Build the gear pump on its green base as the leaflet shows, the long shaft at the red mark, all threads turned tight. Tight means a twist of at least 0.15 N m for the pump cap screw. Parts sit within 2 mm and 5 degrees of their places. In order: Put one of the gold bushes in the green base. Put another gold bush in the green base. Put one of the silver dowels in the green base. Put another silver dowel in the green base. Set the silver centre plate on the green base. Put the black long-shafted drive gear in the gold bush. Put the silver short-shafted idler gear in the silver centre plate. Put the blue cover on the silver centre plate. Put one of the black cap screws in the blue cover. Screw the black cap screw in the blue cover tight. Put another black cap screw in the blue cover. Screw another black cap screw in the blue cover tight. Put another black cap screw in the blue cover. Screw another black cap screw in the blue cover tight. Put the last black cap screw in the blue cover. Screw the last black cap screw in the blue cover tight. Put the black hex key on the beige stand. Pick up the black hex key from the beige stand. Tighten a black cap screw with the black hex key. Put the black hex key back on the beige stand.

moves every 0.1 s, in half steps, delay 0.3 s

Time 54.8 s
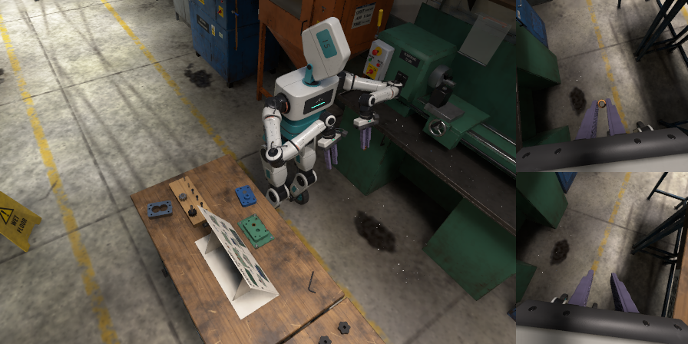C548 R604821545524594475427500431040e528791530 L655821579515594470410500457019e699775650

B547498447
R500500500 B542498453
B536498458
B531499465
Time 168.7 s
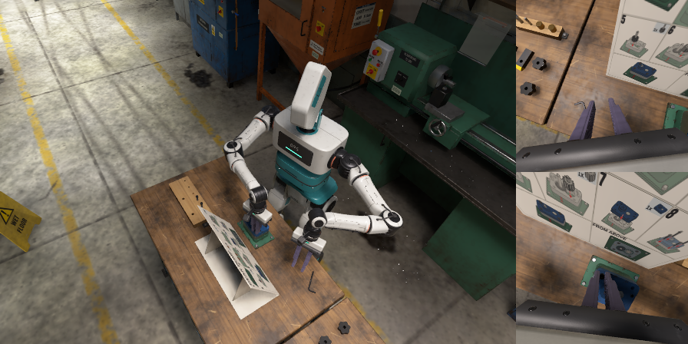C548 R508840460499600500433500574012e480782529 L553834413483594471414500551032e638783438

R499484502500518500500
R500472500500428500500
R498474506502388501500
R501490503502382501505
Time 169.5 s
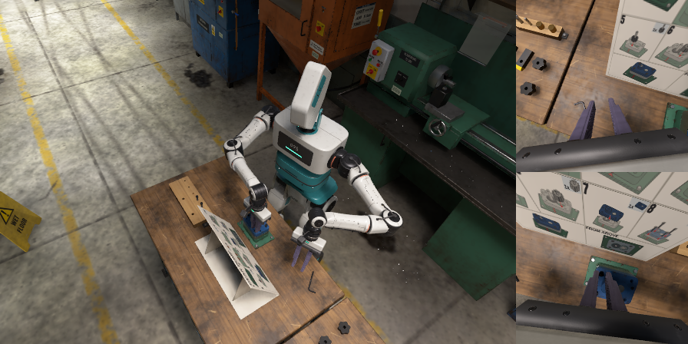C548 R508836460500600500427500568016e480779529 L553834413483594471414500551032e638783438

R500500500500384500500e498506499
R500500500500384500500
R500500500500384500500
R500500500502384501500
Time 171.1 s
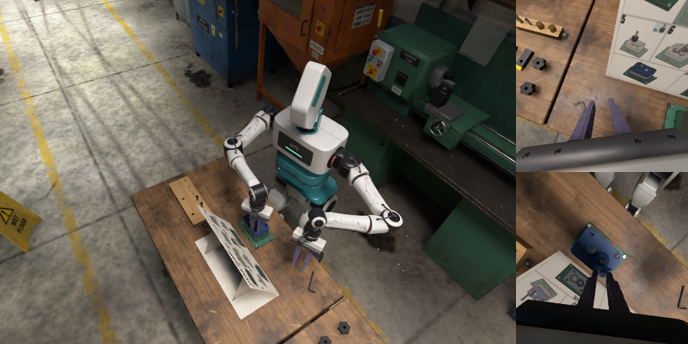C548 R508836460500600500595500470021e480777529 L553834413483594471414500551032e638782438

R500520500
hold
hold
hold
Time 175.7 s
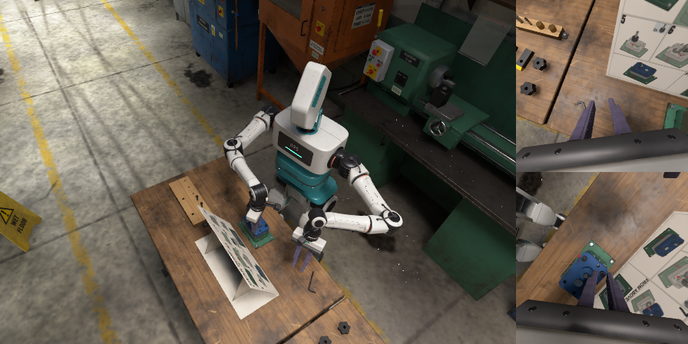C548 R508836460499600500470499405021e480778529 L553834413483594471414500551032e638783438

R500500500502384501500e503506499
R500498500502384501500
R502500501500384500500
R500500500500384500500
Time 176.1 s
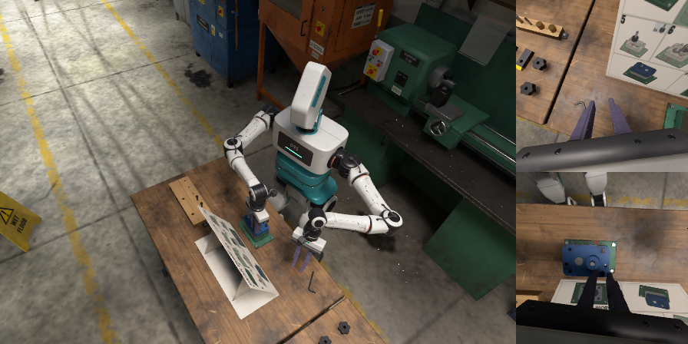C548 R508836460500600500556500417021e479778529 L553834413483594471414500551032e638783438

R500502500502394501500
R500516500500434500500
R500528500500478500487
R498520499
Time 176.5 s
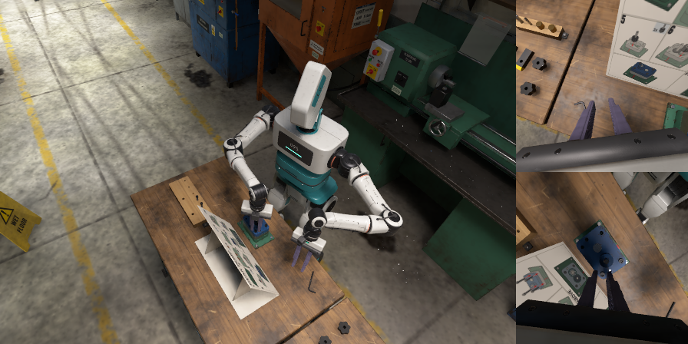C548 R508836460500600500600500491021e480778529 L553834413483594471414500551032e638782438

R501506498
hold
hold
hold
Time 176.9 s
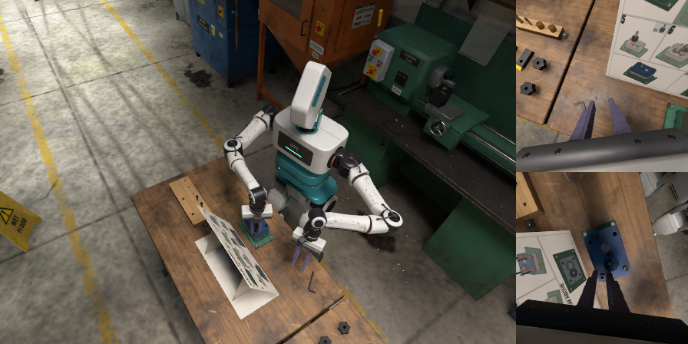C548 R508840460500600500599500510021e480780529 L553834413483594471414500551032e638782438

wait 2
R499500502499550502500
R499500502499600502500
R500500500500614500500
R500500500501614498500
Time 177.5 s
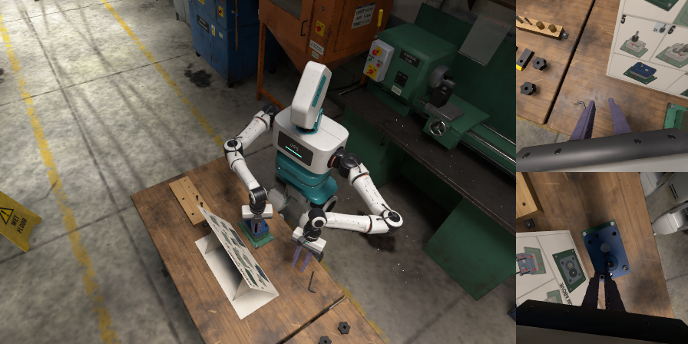C548 R508840460500600500600500504012e480780529 L553834413483594471414500551032e638782438

R498500499498616499500
R497500501498616499500
R497500501500616500500e499510502
R499500502500616500500
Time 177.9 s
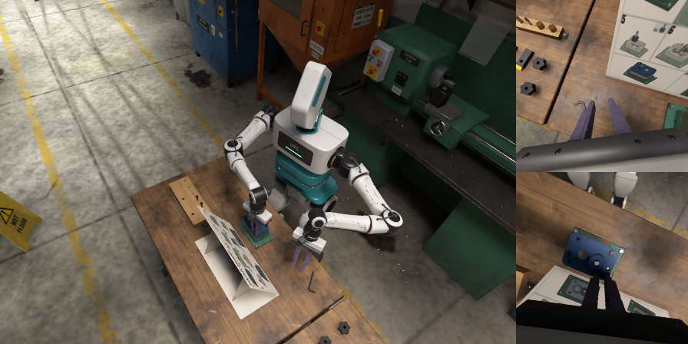C548 R508840460500600500567500426012e480780529 L553834413483594471414500551032e638782438

R499500502500616500500
R499500502500616500500
R497500501500616500500
R497500501500616500500
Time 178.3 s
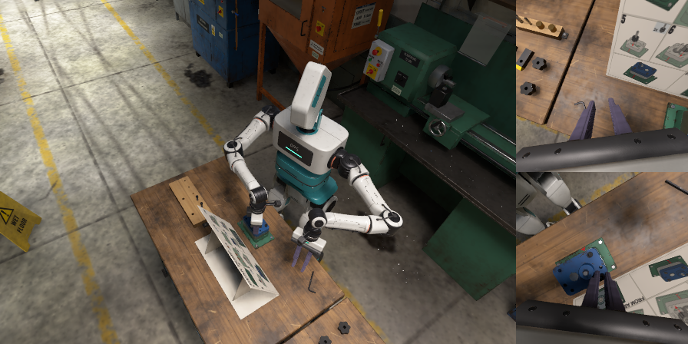C548 R508840460500600500484500401012e480781529 L553834413483594471414500551032e638783438

R497500501500616500500
R499500502500616500500
R499500502500616500500e503514499
R499500502500616500500
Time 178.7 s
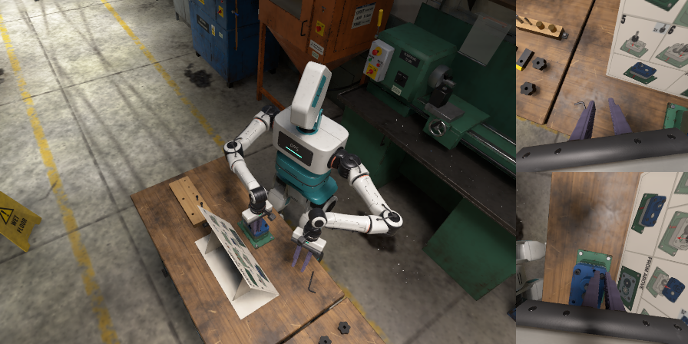C548 R508840460500600500413500451012e480782529 L553834413483594471414500551032e638783438

R499500502500616500500
R499500502500616500500
R499500502500616500500
R499500502500616500510
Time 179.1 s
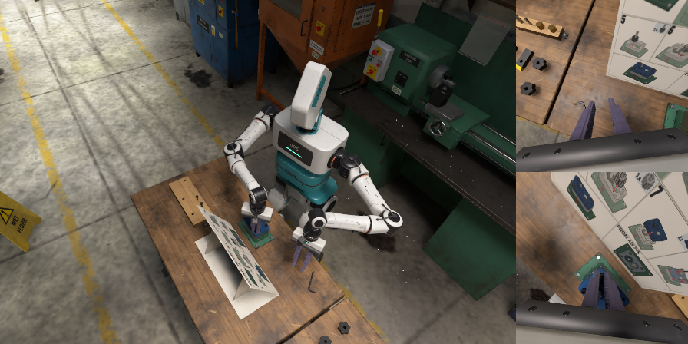C548 R508840460500600500407500537012e480784529 L553834413483594471414500551032e638782438

R499500502500616500504
R499498502500600500500
R499484502500518500500
R499472502502428501500
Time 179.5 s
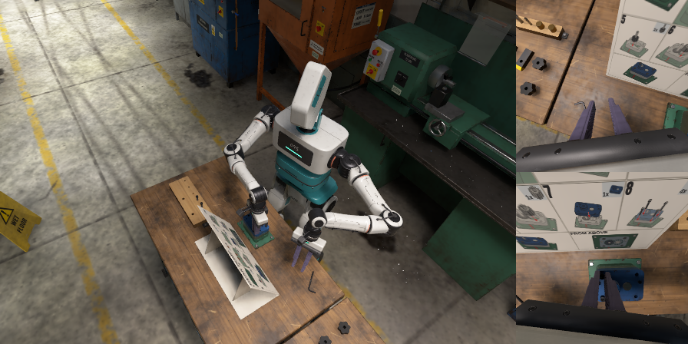C548 R508840460500600500471500596012e480785529 L553834413483594471414500551032e638782438

R500476500502390501500
R499490502500382500505
R500500500500382500500
R500500500502384501500
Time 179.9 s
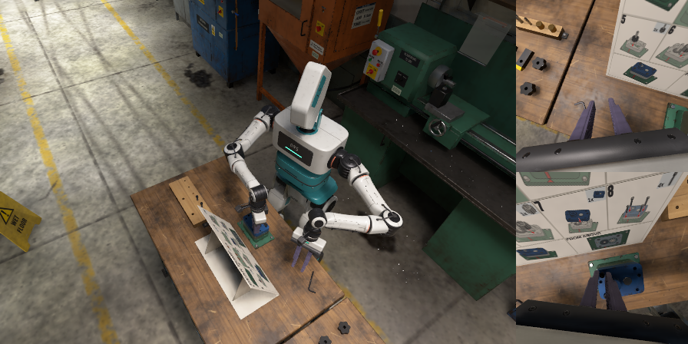C548 R508837460499600500465500594016e481784529 L553834413483594471414500551032e638782438

R501500498500384500500
R500500500500384500500e501502498
R500500500500384500500
R502500501500384500500
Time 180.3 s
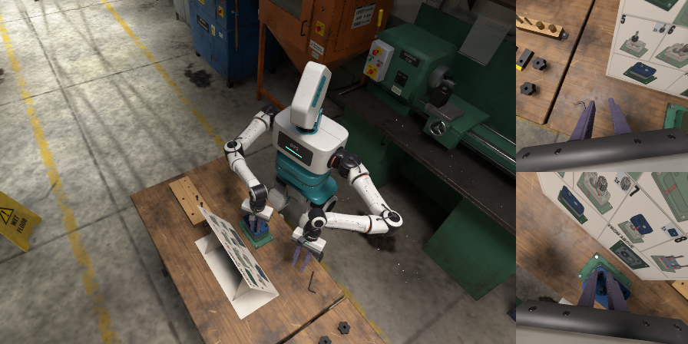C548 R508836460499600500405499530020e480781529 L553834413483594471414500551032e638782438

R500500500500384500500
R500500500502384501500
R500500500502384501500
R500500500500384500500
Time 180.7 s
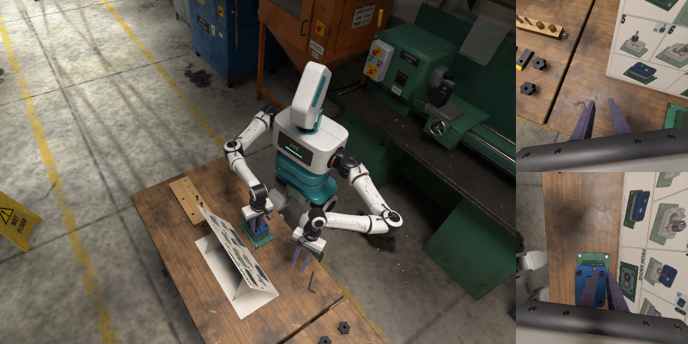C548 R508836460499600500417499444020e480781529 L553834413483594471414500551032e638782438

R500500500500384500500
R500500500502384501500
R500500500502384501500
R500500500500384500500
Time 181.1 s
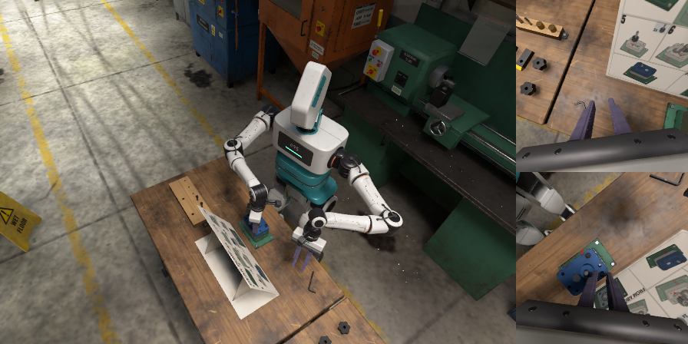C548 R508836460500600500492500400020e480779529 L553834413483594471414500551032e638782438

R500500500500384500500
R500500500500384500500
R500500500502384501500
R500502500502392501500e503508499
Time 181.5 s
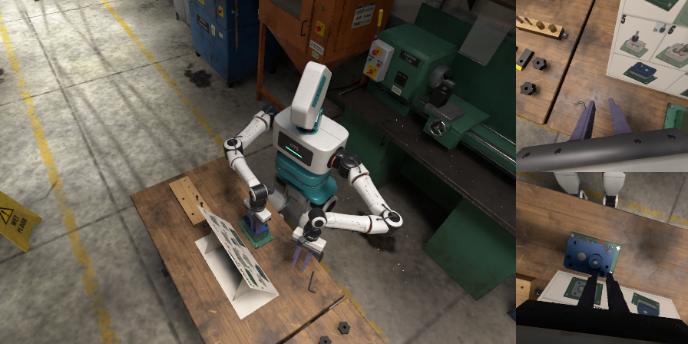C548 R508836460500600500573500432020e480778529 L553834413483594471414500551032e638782438

R500514500500434500500
R500528500500478500487
R498520499
R500506500
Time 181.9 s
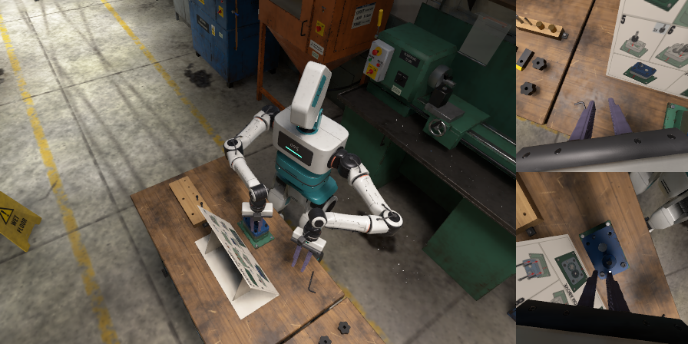C548 R508837460500600500600500507020e480778529 L553833413483594471414500551032e638782438

hold
hold
hold
R498500499500550500504
R498500499500600500500
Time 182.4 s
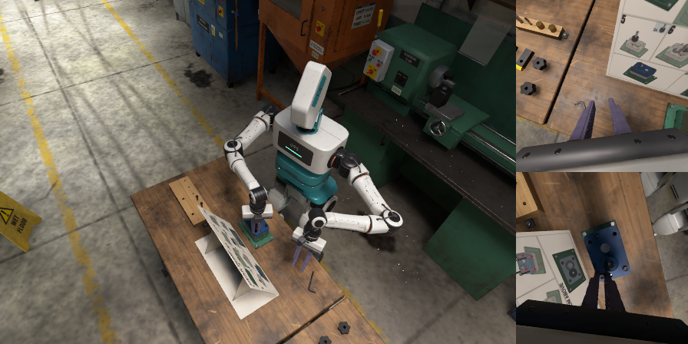C548 R508840460500600500599500511012e480781529 L553834413483594471414500551032e638782438

R498500499500616500500
R498500499500618500500
R498500499499618502500
R498500499499618502500
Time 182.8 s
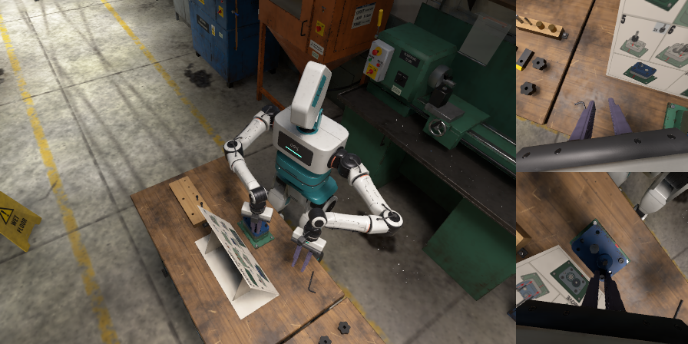C548 R508840460500600500593500463012e480781529 L553834413483594471414500551032e638782438

R498500499498616499500
R497500501498616499500
R497500501500616500500
R497500501500616500500
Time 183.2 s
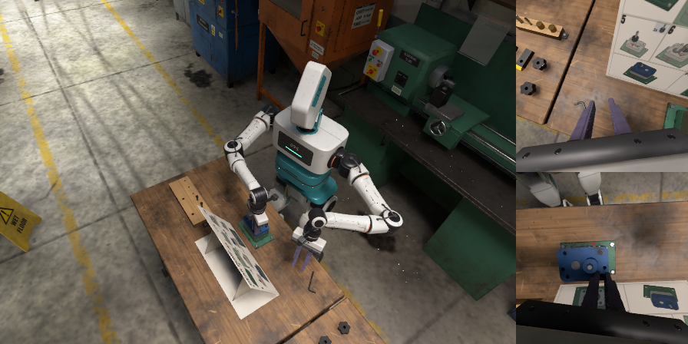C548 R509840460500600500528500404012e480781529 L553834413483594471414500551032e638782438

R497500501500616500500e500508500
R497500501500616500500
R497500501500616500500
R497500501500616500500
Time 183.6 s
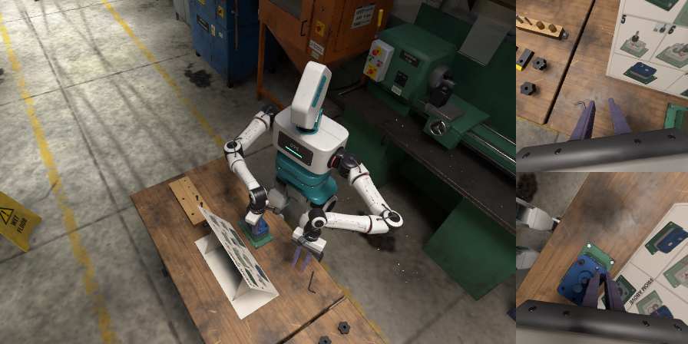C548 R509840460500600500443500418012e480782529 L553834413483594471414500551032e638782438

R497500501500616500500
R499500502502616501500e504512499
R499500502502616501500
R499500502500616500500
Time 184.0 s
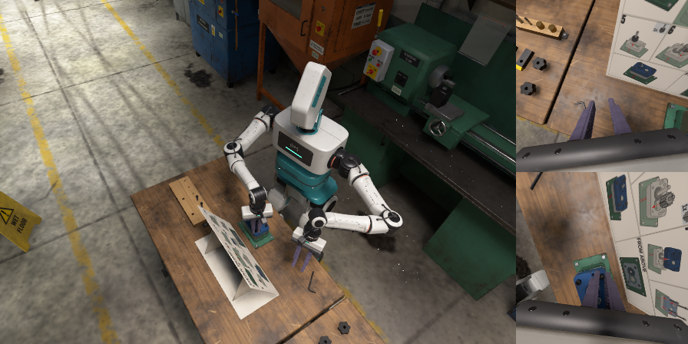C548 R508840460500600499400500493012e480783529 L553834413483594471414500551032e638783438

R499500502500616500500
R499500502500616500510
R499500502500616500504
R499498502500600500500
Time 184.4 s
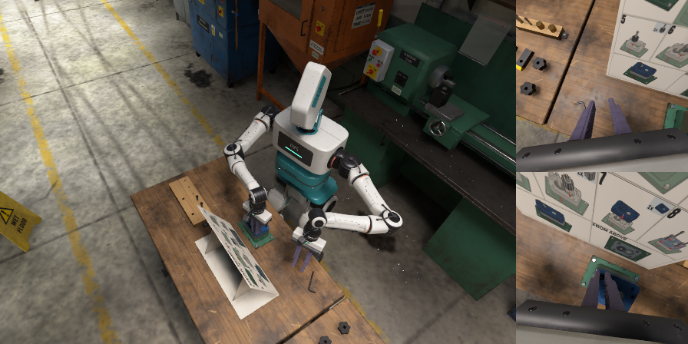C548 R508840460500600499433500574012e480785529 L553834413483594471414500551032e638783438

R503486503502516501500e500482500
R510472501503428499500
R510474503503390499500
R502490501500382500505
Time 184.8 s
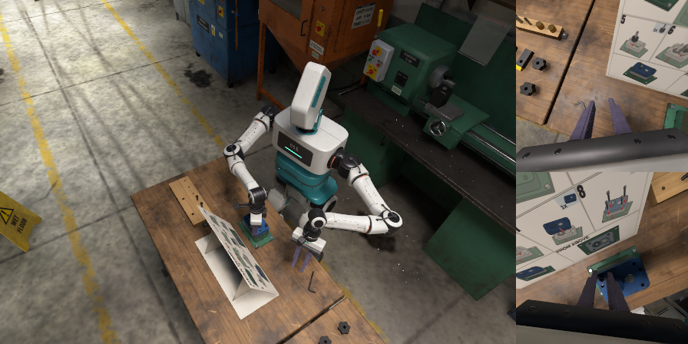C548 R507840460499600499500501600021e480787529 L553834413483594471414500551032e638783438

R498500499500382500500
R500500500502384501500
R500500500502384501500
R500500500500384500500
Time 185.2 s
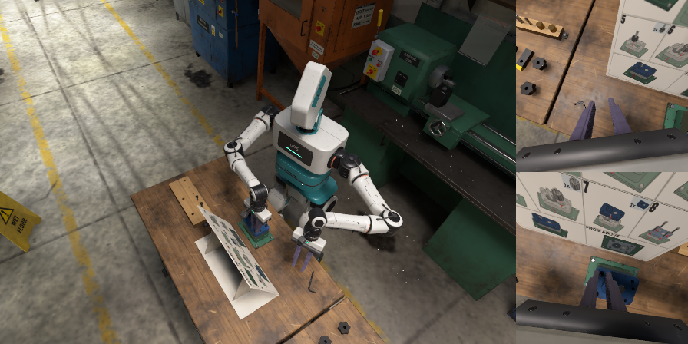C548 R508836460499600500427500568016e480782529 L553834413483594471414500551032e638783438

R500500500500384500500
R500500500500384500500
R500500500500384500500
R500500500502384501500
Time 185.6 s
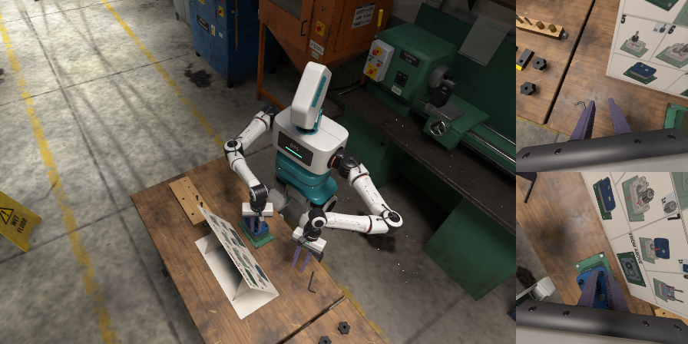C548 R508836460499600500401499486021e480780529 L553834413483594471414500551032e638783438

R500500500502384501500
R500500500500384500500
R500500500500384500500
R500500500502384501500
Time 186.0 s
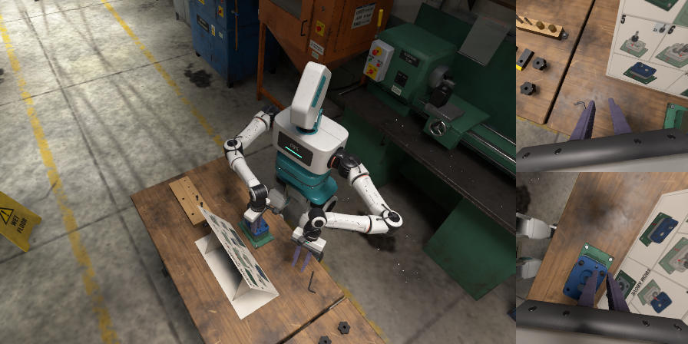C548 R508836460499600500450499414021e480779529 L553834413483594471414500551032e638783438

R502500501502384501500
R500500500502384501500e503504497
R498500499500384500500
R500500500500384500500
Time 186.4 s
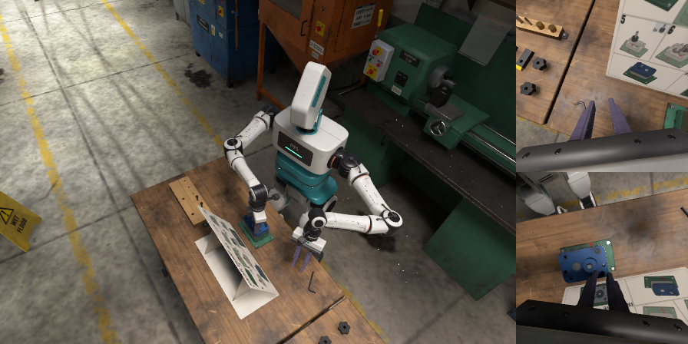C548 R508837460499600500536500407021e480778529 L553834413483594471414500551032e638783438

R500500500502384501500
R502502501502392501500
R500516500500434500500
R498526499500478500487
